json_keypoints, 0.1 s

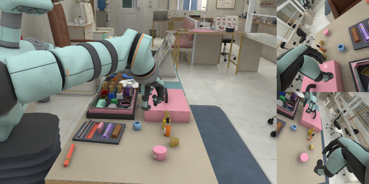R 500 -299 192, 0 0 -100, 76 65 0, 11, tips 14 23 90, 15 56 92, 5 37 62. L 554 28 116, -1 1 -100, -25 97 1, 37, tips 12 -14 105, 17 -64 105, 4 -64 105. Base. Camera 331 -881 466, 20 91 -35, 98 -21 2
{"right": {"points": [499.7, -298.5, 311.7, 488.1, -308.7, 191.7, 511.5, -288.9, 191.7], "thumb": [14.4, 23.1, 90.4], "index": [14.6, 56.0, 91.7], "middle": [5.4, 36.7, 62.1]}, "left": {"points": [555.6, 26.9, 235.9, 547.2, 55.5, 116.2, 561.3, 0.2, 115.6], "thumb": [12.2, -14.4, 104.8], "index": [17.5, -63.9, 104.9], "middle": [3.8, -64.3, 104.9]}, "base": [0.0, 0.0, 0.000]}

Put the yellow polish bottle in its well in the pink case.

{"right": {"points": [499.5, -298.7, 311.9, 488.0, -308.7, 191.9, 511.3, -289.0, 191.9], "thumb": [14.9, 22.5, 90.5], "middle": [5.4, 36.7, 61.8]}, "left": {"points": [579.4, -18.0, 235.2, 573.4, 10.1, 115.2, 586.2, -45.8, 115.2], "thumb": [12.2, -14.5, 104.8], "index": [17.4, -64.0, 104.9], "middle": [3.8, -64.4, 104.8]}, "base": [0.1, -0.1, 0.000]}
